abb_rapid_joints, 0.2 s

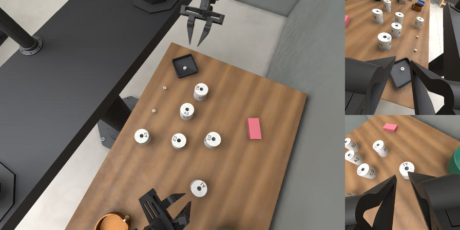R joints 23 38 77 47 41 104, 575 -145 138, 25 63 -73, 93 -37 1, 22. L joints -2 7 145 81 54 35, 337 317 129, 19 -79 -58, -97 -24 0, 27. Camera 521 -93 676, -18 24 -95, 84 54 -3
T_ROB_R: MoveAbsJ [23.0,38.5,77.3,46.9,41.3,104.4], vmax, fine, tool0;
T_ROB_R: g_MoveTo 21.9;
T_ROB_L: MoveAbsJ [-2.2,6.9,144.8,80.9,54.2,35.0], vmax, fine, tool0;
T_ROB_L: g_MoveTo 26.9;

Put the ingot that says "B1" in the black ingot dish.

Stop;
